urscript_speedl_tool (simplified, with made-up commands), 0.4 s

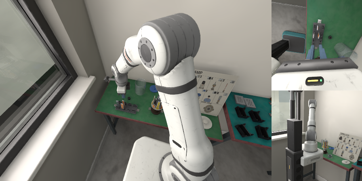R -79 613 427, 0 100 -1, 3 1 100, 16. Base. Camera 1547, 0 80 60, 100 0 0

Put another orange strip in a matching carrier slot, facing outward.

speedl(in_tool([0.114, 0.011, 0.133, 0.00, 0.00, 0.30]), a=5)
rq_move(218)
set_base([0.000, 0.000, 0.000])
